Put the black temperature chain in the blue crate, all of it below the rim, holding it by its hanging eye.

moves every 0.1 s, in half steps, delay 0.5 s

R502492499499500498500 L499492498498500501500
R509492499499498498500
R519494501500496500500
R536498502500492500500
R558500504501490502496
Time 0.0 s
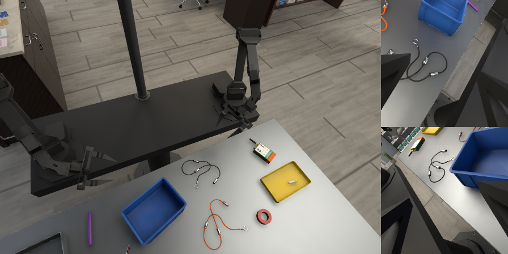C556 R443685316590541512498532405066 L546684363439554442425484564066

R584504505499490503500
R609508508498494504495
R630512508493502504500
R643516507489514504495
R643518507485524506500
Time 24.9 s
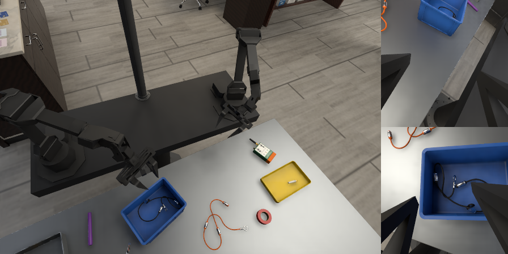C556 R481684303550580468448499415053 L546684363439554442425483564066

hold
hold
hold
hold
hold
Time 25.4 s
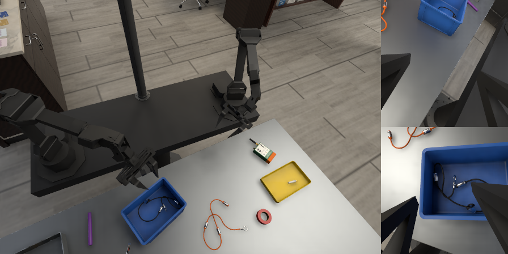C556 R481684303550580468448499415053 L546684363439554442425483564066

done
